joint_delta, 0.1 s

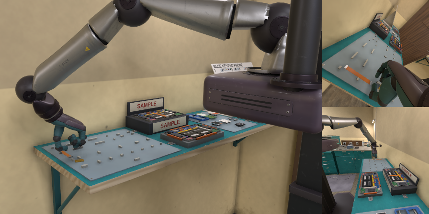R joints -36 82 9 48 142 -80 -34, 554 283 22, 1 0 -100, 0 -100 0, 8, tips 17 30 106, 18 63 108, 6 43 74, -10 40 66, -22 39 59. Torso joints 827. Base. Camera -255 677 355, 70 -68 -21, -69 -72 3

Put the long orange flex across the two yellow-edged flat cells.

R500511500495498505503500t500500500i499500500m500500500r500500500l501500500 B500500500
